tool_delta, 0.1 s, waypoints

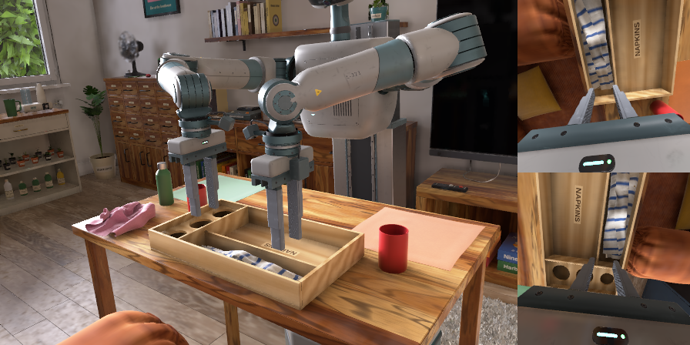R -144 341 920, 1 100 1, -64 1 -77, 44. L 32 350 751, 0 100 0, 64 0 77, 44. Base. Camera 460, -2 28 96, 100 6 0

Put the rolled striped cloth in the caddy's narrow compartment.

R516517536499500500500 L491501528499500500500 B500500500
